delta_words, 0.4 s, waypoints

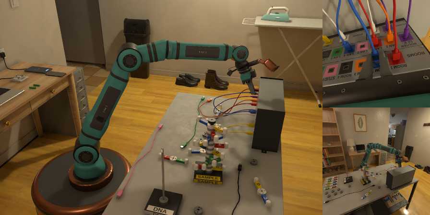R 471 709 1434, 41 90 -14, 31 0 95, 15. Base. Camera 897, -1 49 87, 100 2 0

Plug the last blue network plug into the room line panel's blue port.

R right 15 up 1 near 5 tipaway 0 close 15 B500500500
